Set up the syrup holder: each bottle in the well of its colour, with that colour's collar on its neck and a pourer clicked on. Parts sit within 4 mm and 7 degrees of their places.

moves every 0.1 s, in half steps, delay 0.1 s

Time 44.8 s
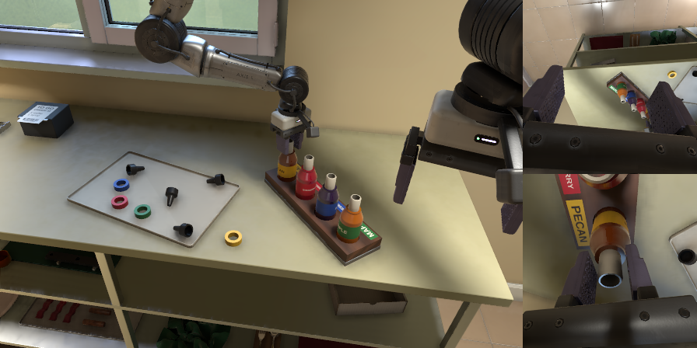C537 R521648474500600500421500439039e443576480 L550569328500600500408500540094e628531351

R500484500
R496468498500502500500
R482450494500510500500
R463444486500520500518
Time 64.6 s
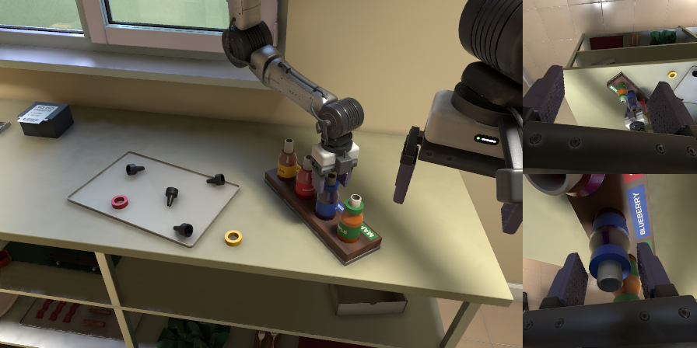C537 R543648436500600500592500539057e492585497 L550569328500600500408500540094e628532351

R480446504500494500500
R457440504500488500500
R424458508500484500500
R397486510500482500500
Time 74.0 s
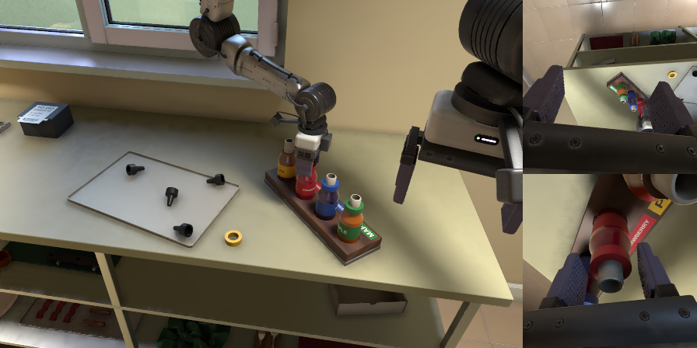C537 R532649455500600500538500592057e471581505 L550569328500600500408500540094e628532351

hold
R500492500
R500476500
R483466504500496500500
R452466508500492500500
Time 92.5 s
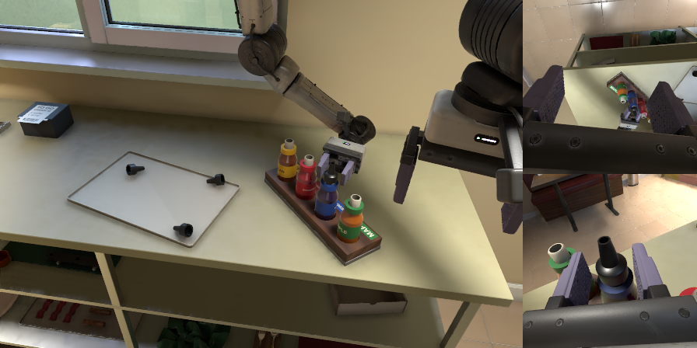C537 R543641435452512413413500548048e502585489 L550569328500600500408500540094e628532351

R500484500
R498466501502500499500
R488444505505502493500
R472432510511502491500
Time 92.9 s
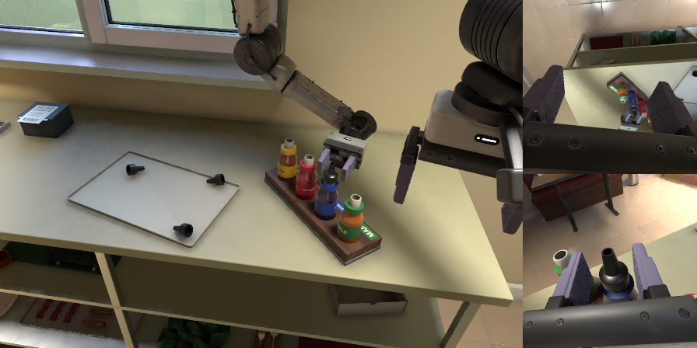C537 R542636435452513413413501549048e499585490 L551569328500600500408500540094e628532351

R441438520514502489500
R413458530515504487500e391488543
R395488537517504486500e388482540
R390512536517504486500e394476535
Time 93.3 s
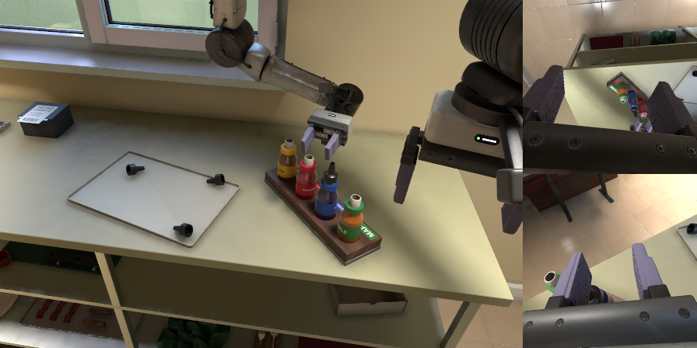C537 R529625440452526416414503551048e481584498 L550569328500600500408500540094e628532351

R390530539517504486500e403470533
R391536538515506487500e409466528
R393538536515506487500e414464524
R393538536517506486500e417460522
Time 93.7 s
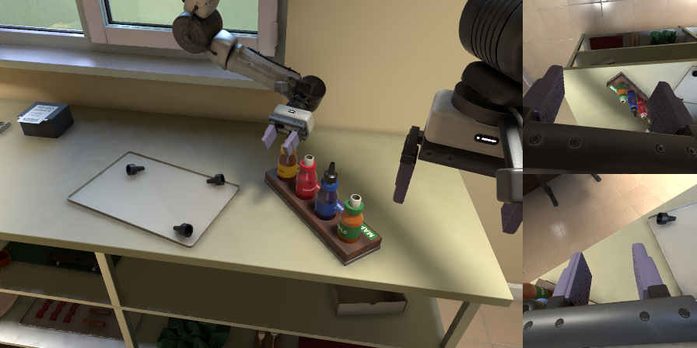C537 R507631448453541422416506554048e460579505 L550569328500600500408500540094e628532351

R391540538518506488500e417456519
R394538538518506488500e422454515
R395538537517506486500
R394538538517506486500
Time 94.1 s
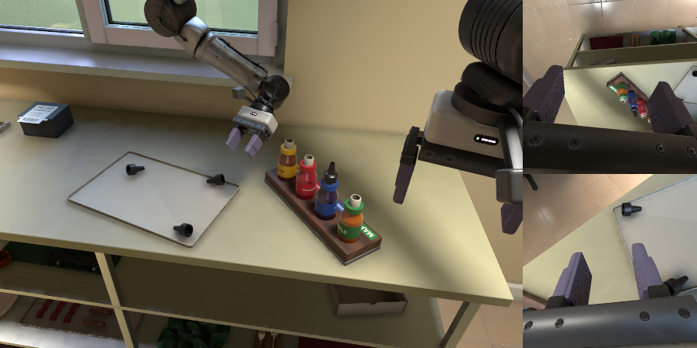C537 R485639455454555430419507558048e444570509 L550569328500600500408500540094e628532351

R392538539517506489500
R394538538517506489500
R394538538518506488500
R395536537518506488500
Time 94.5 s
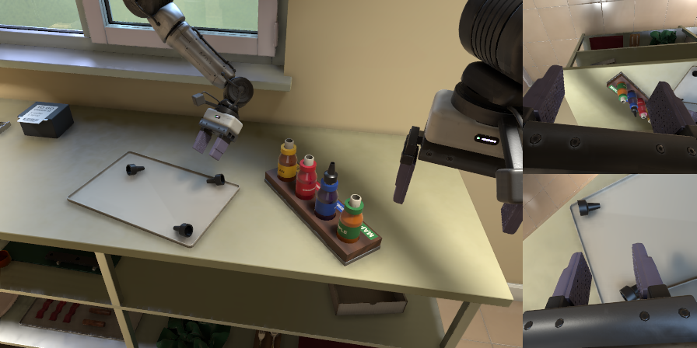C537 R463647463457566439422507562048e430560511 L550569328500600500408500540094e628532351

R394536538518508488500e452456492
R394538538518508488500
R394538538520508489500
R395536539520506489500
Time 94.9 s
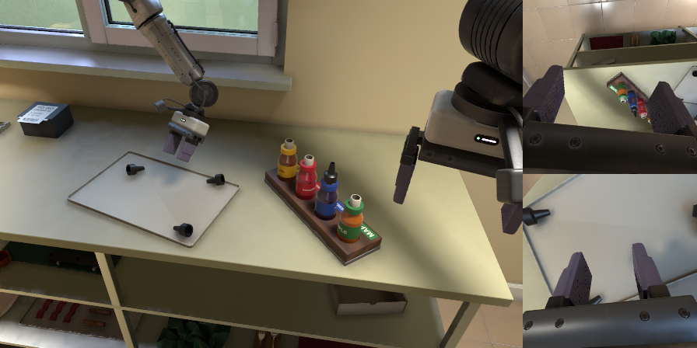C537 R441655471461577450426505567048e421550511 L550569328500600500408500540094e628532351

R395536539520506489500
R395536539518508490500
R404532535516508492500
R420528532514506491500
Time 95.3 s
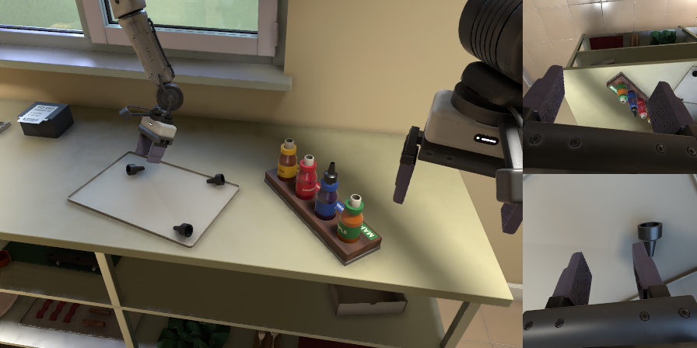C537 R420662479464585462430502571048e416545510 L550569328500600500408500540094e628532351

R441520523511504494500
R460512515
R481506505504502499500
hold
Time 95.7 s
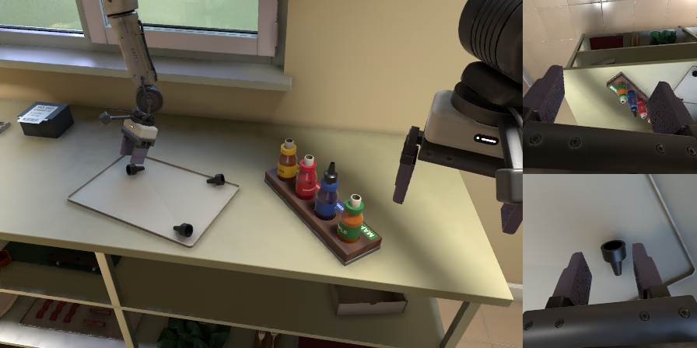C537 R409666484467589469432500573048e415544508 L550569328500600500408500540094e628532351

R500500500500500500500
R501500502
hold
R500502500
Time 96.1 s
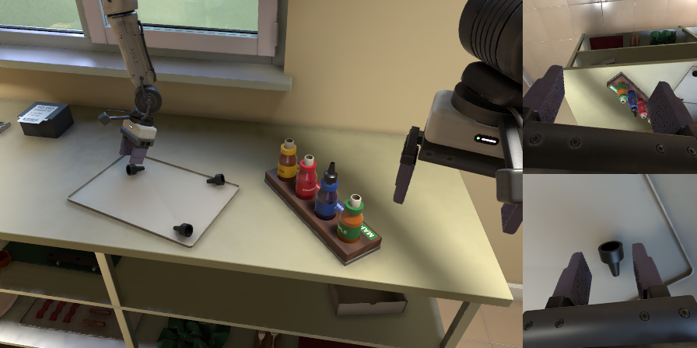C537 R408666484467589469432500573048e415544508 L550569328500600500408500540094e628532351

R500516500
R500534500
R503546500
R501548502500500500471e529542482
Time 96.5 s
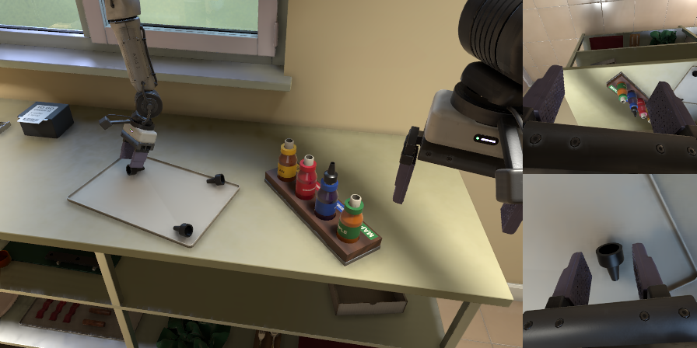C537 R408671484467589469432500573048e417547508 L550569328500600500408500540094e628532351

R501534502e521532485
R499518498
hold
R498502501
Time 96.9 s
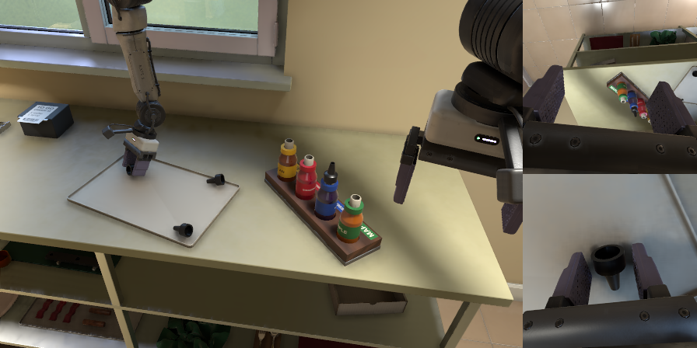C537 R408677484467589469432500573044e421554505 L550569328500600500408500540094e628532351

hold
hold
hold
hold
R502488499502500499500
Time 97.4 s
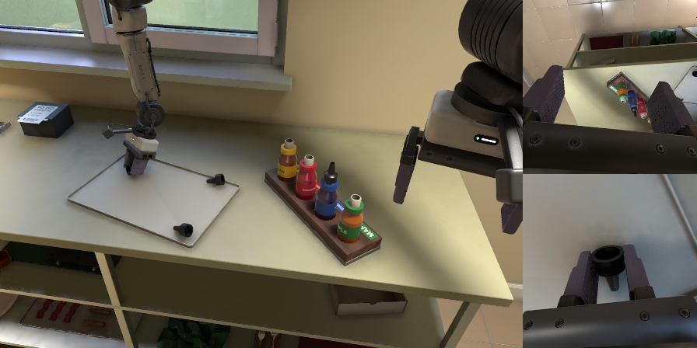C537 R408677484467589469432500573031e422554505 L550569328500600500408500540094e628532351

R507474496503500495500
R524462488508500488500
R551460477512502480500
R580464465517502473500
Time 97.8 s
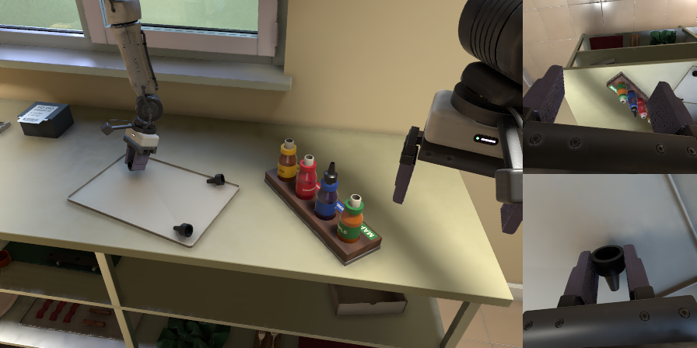C537 R412671483472592473432501573031e417549506 L550569328500600500408500540094e628532351

R598470459519502469500
R607474454520502468500
R608476452522504467500
R610478454522504467500
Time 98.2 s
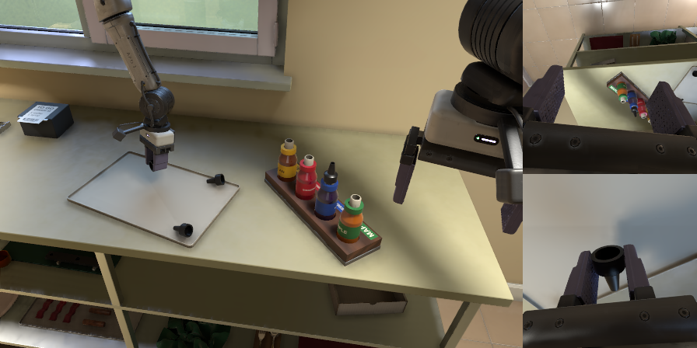C537 R432665474492599485434505575031e411544499 L550569328500600500408500540094e628532351

R610476454522502467500e489504421
R610476454525502467500e493508413
R606476452525502467500e500510409
R607476454523504468500e508514408
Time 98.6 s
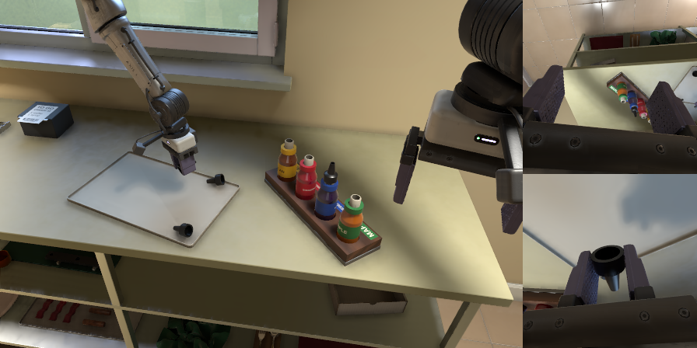C537 R454660464515599501437508577031e408544484 L550569328500600500408500540094e628532351

R608474452523504468500e514514403
R608474452523504468500e519516404
R608472452523502468500e528520420
R607472454524502470500e534522428
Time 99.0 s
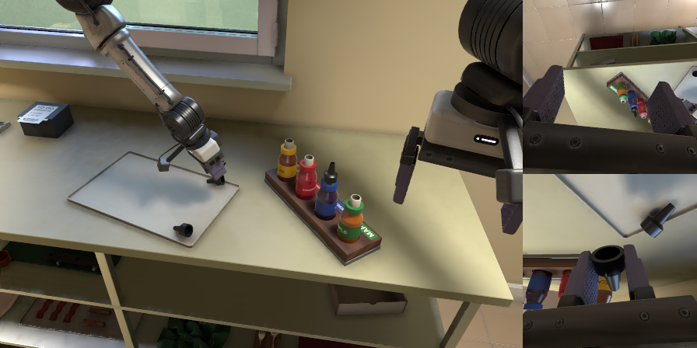C537 R476654454537592516441510580031e411547465 L550569328500600500408500540094e628532351

R608472455526502468500e539524431
R607470451525504467500
R607470454525504467500
R605470455524502470500
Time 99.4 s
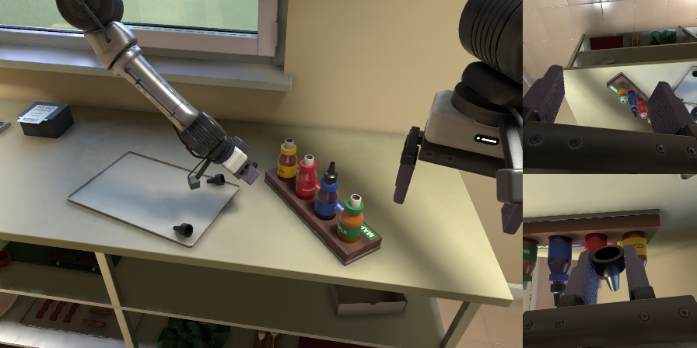C537 R498648444556577530444509583031e418552451 L550569328500600500408500540094e628532351

R607470454524502470500
R606468452524502470500e564544471
R605468455526502468500e570544471
R606468452524502470500e577544471
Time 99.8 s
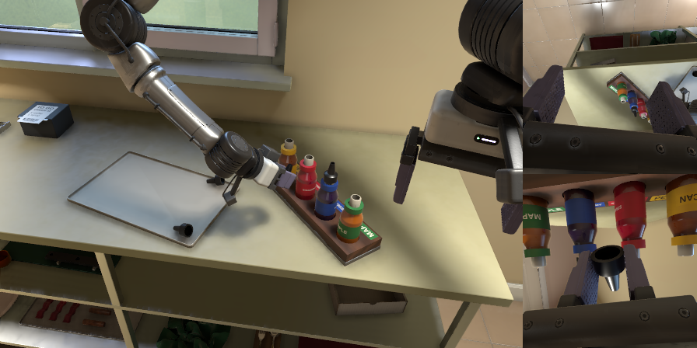C537 R522641434573554542447506585031e434563443 L550569328500600500408500540094e628532351

R606468452524502470500e584544473
R603468452524500470500e592540474
R598470453526500471500e599536476
R589476458521500475500e596530478
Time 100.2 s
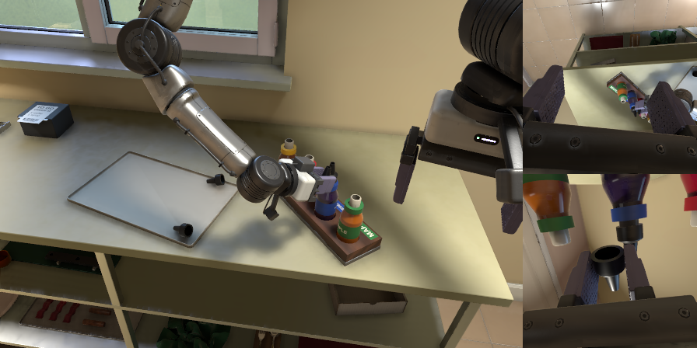C537 R541636425581532548448503585031e447569438 L550569328500600500408500540094e628532351

R576486466516500479500e587524483
R549500478511500485500e566516490
R527508486508500494500
R511508494
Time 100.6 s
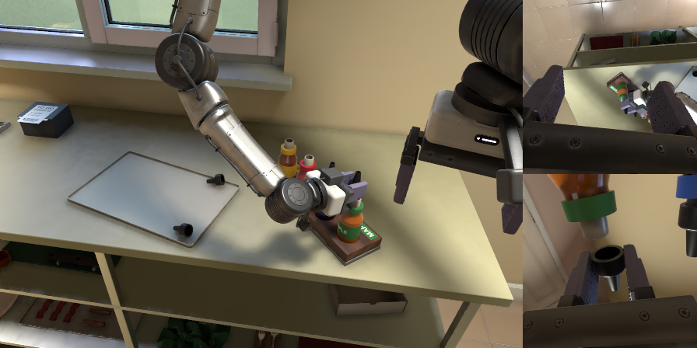C537 R554634418584515551448500585031e465575435 L551569328500600500408500540094e628532351

hold
hold
hold
R500510500
R502520499
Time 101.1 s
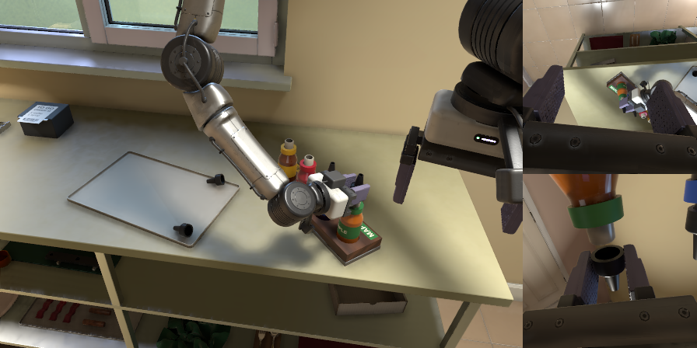C537 R555634418585515551448500586031e468575434 L550569328500600500408500540094e628532351

R502524499
R500522500
hold
R500506500
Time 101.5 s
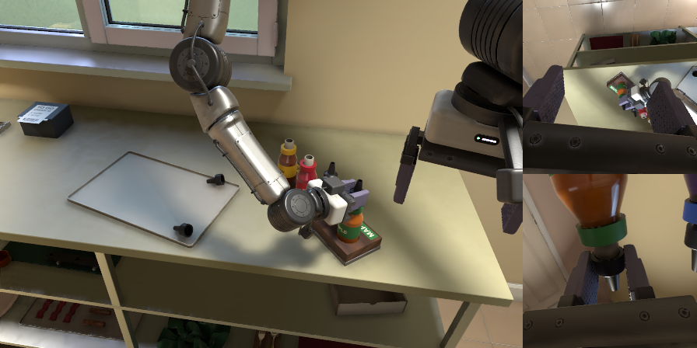C537 R555639418585515551448500585031e472576434 L550569328500600500408500540094e628532351

hold
R500500500
hold
R500508500
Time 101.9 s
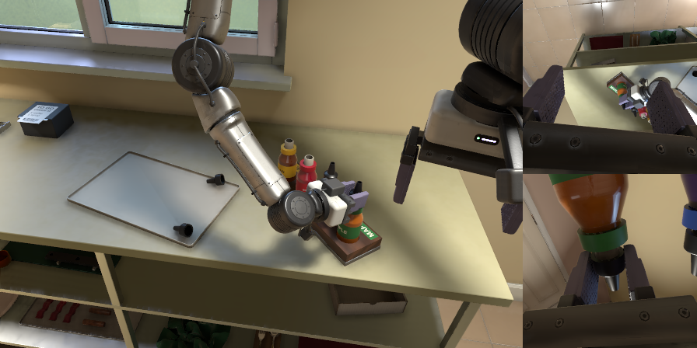C537 R556639418584515551448500585031e473576435 L550569328500600500408500540094e628532351

R500518500
R501522502
R501522502
R500522503
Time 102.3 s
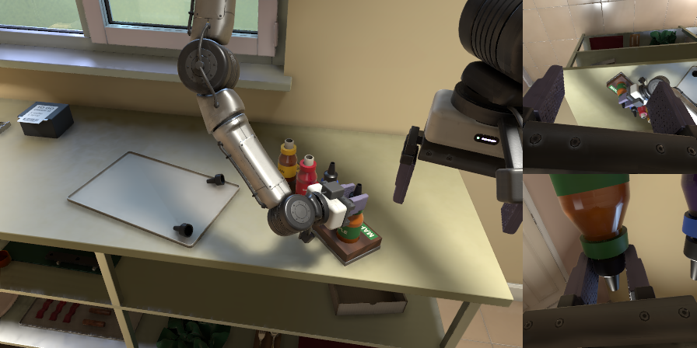C537 R556641417585514552448500585031e476577435 L550569328500600500408500540094e628532351

hold
R500514503
R498504501497502505500
R498496501
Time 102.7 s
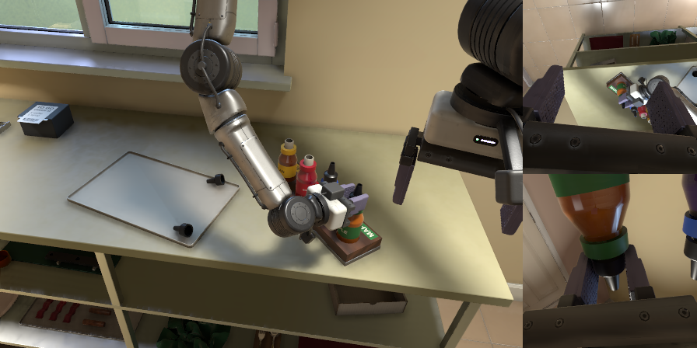C537 R556641417585513552448500585031e477577435 L550570328500600500408500540094e628532351

R497490500
R497488500
hold
hold
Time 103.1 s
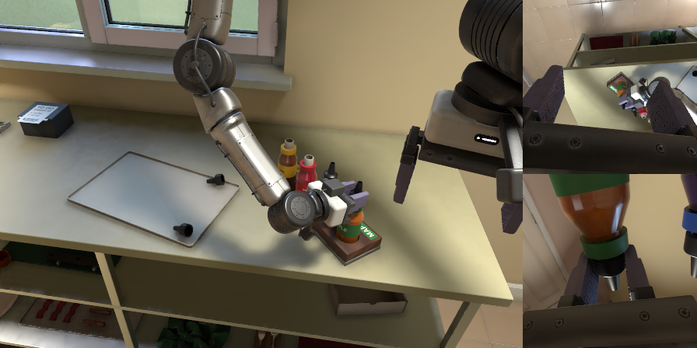C537 R556639418585514551448500586031e473577435 L550569328500600500408500540094e628532351

hold
R499506498502500499500
R497512500502500496517
hold
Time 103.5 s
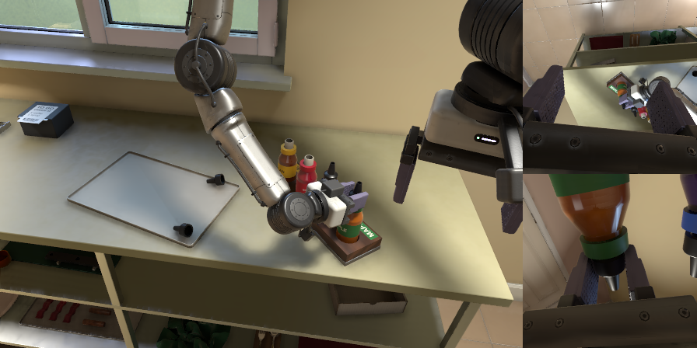C537 R555640418585513551448500586031e474577435 L550569328500600500408500540094e628532351

hold
hold
hold
R500502500
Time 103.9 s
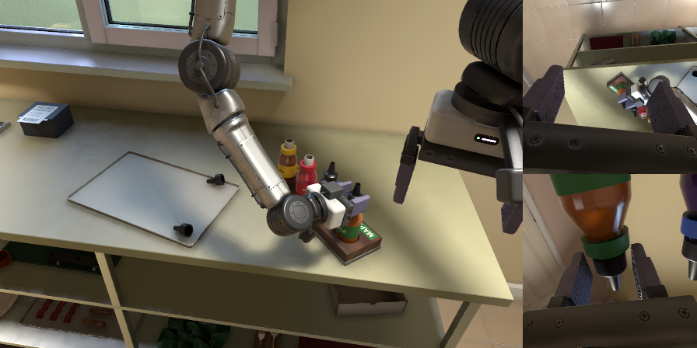C537 R555641418585512551448500586048e476577435 L550569328500600500408500540094e628532351

R500498500e498496494
R500484500501500502500e482494494
R499468498501502504500e459490495
R497448500499502514500e427480490
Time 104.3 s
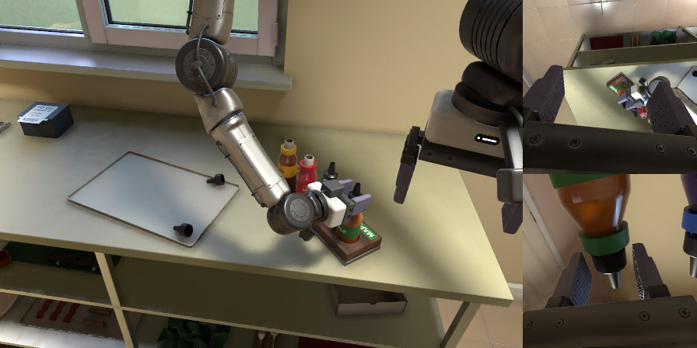C537 R555639418585513551448500586048e474577435 L551569328500600500408500540094e628532351

R493430504497502525500e405466479
R477418513495504532500e388448473
R458424527495506535500e383434471
R433456545496508537500e392434482
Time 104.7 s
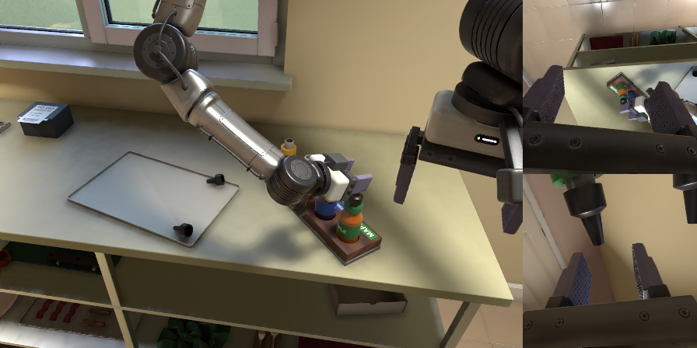C537 R553625419582530548451492587048e456570431 L551569328500600500408500540094e628532351

R419494556498510535500e408440495
R414524563495510535500e424450502
R414542560495510535500e442456501
R416552556495510535500e453468512
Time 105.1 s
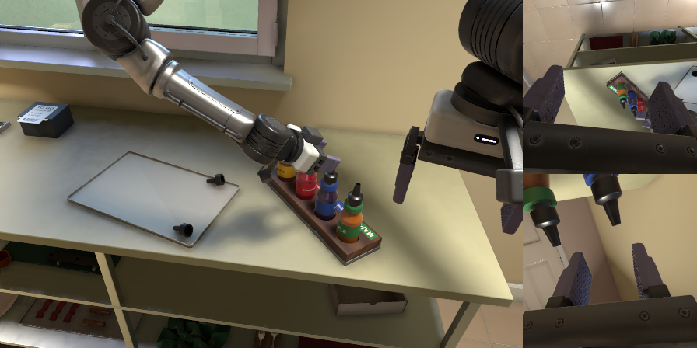C537 R534626432574554541462483591048e434555429 L550569328500600500408500540094e628532351

R418554554495512535500e455484537
R418554557492514535500e453502569
R416556556492514535500e453510585
R415556554491514536500e459508585
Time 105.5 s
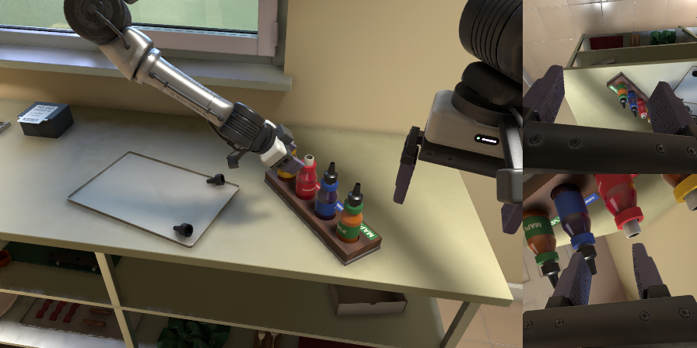C537 R519635443563570532474479594048e427553437 L550569328500600500408500540094e628532351

R417554553491516536500
R417552553489516534500
R415554554488516533500
R412554554487518531500
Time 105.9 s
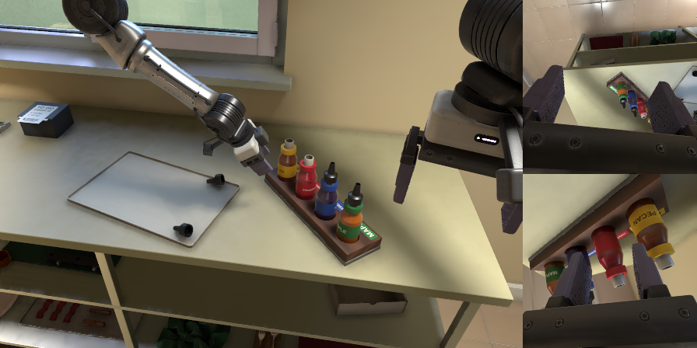C537 R502646454547586521490481598048e419555455 L550569328500600500408500540094e628532351

R412554554487518531500
R414552553485518533500
R418550552484518531500
R423546551486518527500
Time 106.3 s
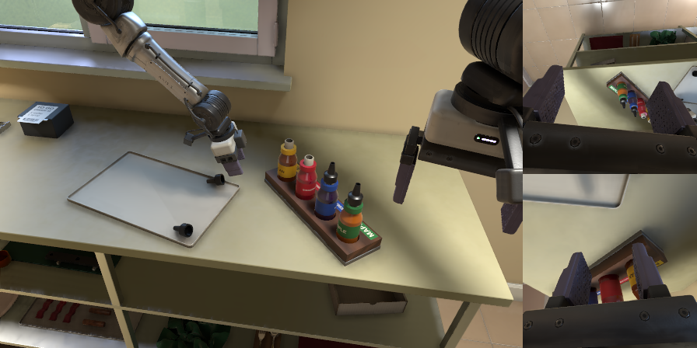C537 R484657465528596508506490599048e416555475 L550569328500600500408500540094e628532351

R433540542488516523500
R452530529490510516500
R470520520495506509500
R484508508
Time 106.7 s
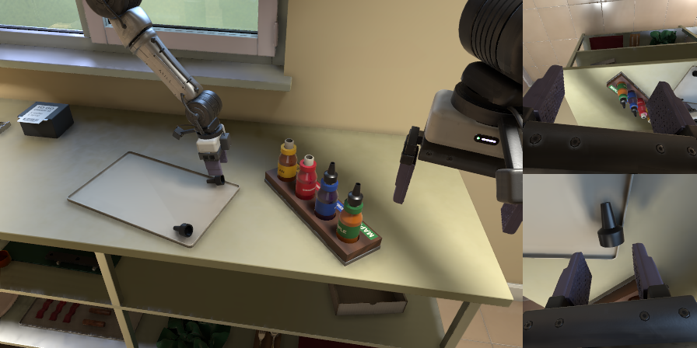C537 R472665473515599499516499599048e417555489 L550569328500600500408500540094e628532351

R496502501498502501500
R500500500498500501500
hold
hold
